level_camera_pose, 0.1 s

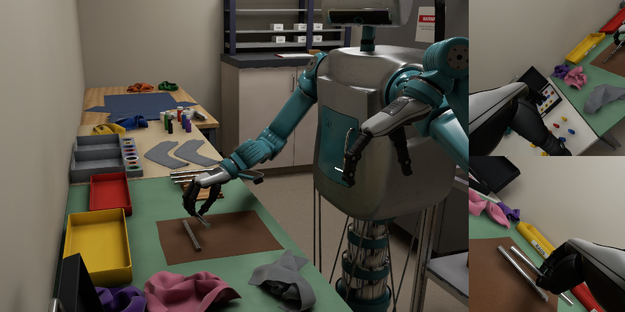R -106 530 1153, -37 91 -20, -80 -42 -43, 8, tips 15 34 125, 21 57 125, 4 58 125. L 253 277 762, 0 100 0, 96 0 28, 96, tips 15 12 123, 21 -106 124, 4 -106 125. Base. Camera 589, 0 31 95, 100 0 0
R473633538463591480420458457008t500500500i500500500m500500500 L563569441500600500596500528096t500500500i500500500m500500500 B500500500

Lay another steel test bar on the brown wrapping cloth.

R474634532458589484417455468000t502521492i499488496m500493497
